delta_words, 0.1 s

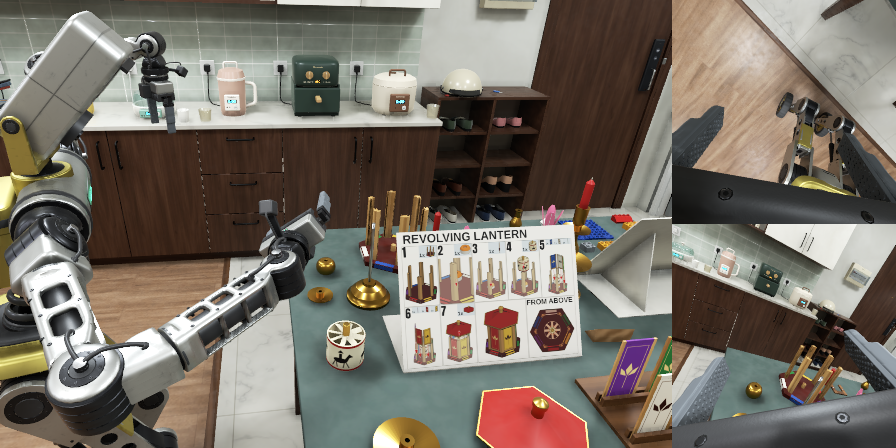R -59 405 802, 5 -1 100, 79 -61 -4, 110. L -475 373 1278, 0 100 0, 64 0 -77, 110. Base. Camera 746, 1 47 88, 100 -3 0

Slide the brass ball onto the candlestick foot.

R right 29 down 20 away 45 tipaway 7 cw 4 tipleft 16 L right 0
